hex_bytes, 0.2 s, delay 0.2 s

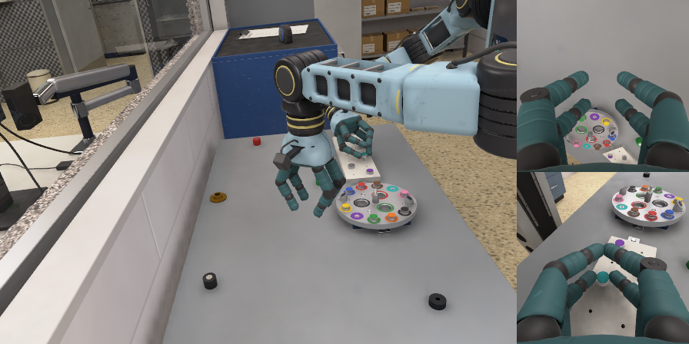R 228 482 1002, 33 39 -86, -93 0 -36, 0, tips 19 -5 131, 19 7 131, -19 15 132, -19 -15 132. L 47 387 613, 0 100 -1, -83 0 56, 30, tips 18 23 131, 19 -23 131, -19 -22 131, -19 23 131. Base. Camera 531, -5 46 89, 99 11 0

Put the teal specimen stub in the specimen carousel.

8E78669318AB7FC7B8FFF800800800800800800800800800800800800800800800800800800BC2800800800800800800800800800800800800800800800
